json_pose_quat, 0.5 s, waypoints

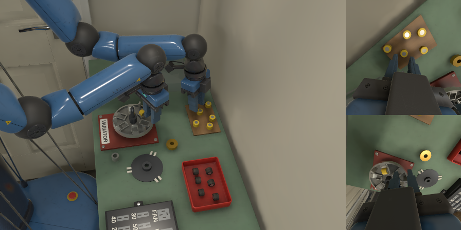R 463 131 92, 0 0 -100, 77 -64 0, 22. L 589 248 42, 13 -7 -99, -46 -89 0, 29. Base. Camera 603 -538 908, -7 64 -76, 99 15 3
{"right": {"position": [0.463, 0.131, 0.092], "rotation": [0.002, -0.906, -0.423, 0.001], "gripper": 0.022}, "left": {"position": [0.589, 0.248, 0.042], "rotation": [0.019, 0.969, -0.235, 0.072], "gripper": 0.029}, "base": [0.000, 0.000, 0.000]}

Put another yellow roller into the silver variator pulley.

{"right": {"gripper": 0.021}, "left": {"position": [0.592, 0.246, 0.025]}}
